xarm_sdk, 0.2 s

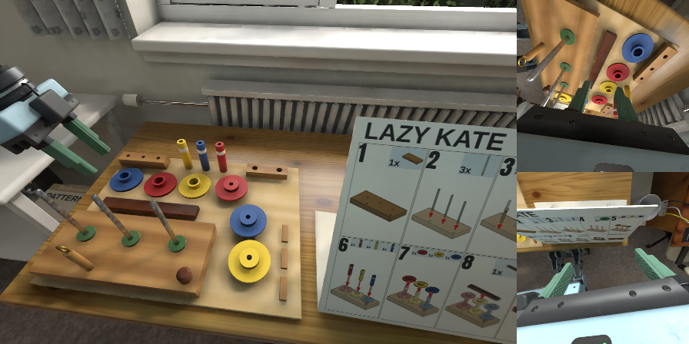R 320 -418 342, 0 0 -100, 0 -100 0, 110. L 541 272 144, 0 -39 -92, 100 0 0, 44. Base. Head -3 46. Camera 242 -4 408, 69 -3 -72, -5 -100 0
right.set_servo_cartesian([320.1, -417.6, 342.5, 179.9, 0.0, 0.0])
right.set_gripper_position(850)
left.set_servo_cartesian([541.3, 272.3, 144.4, -179.7, 22.7, 90.3])
left.set_gripper_position(343)
base.move(0.0, 0.0, 0.0)
head.move(-2.8, 46.2)

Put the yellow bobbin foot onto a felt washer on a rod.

right.set_servo_cartesian([320.0, -417.7, 342.4, 180.0, 0.0, 0.0])
left.set_servo_cartesian([561.1, 231.1, 122.5, -179.8, 21.7, 93.8])
base.move(-0.1, 0.1, 0.0)
